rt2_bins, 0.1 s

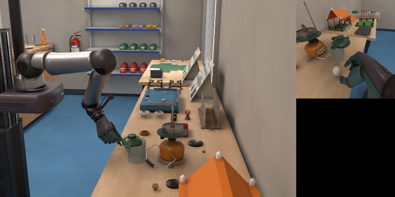R 428 43 51, 64 8 -77, 13 -99 0, 20, tips 15 22 124, 15 72 126, 6 44 74, -10 40 66, -22 39 60. Base. Camera 679 -1325 632, -9 96 -27, 100 9 0

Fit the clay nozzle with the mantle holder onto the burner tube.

0 128 128 128 128 128 128 200 128 128 128 128 128 128 128 128 128 128 128 128 128 128 128 128 128 128
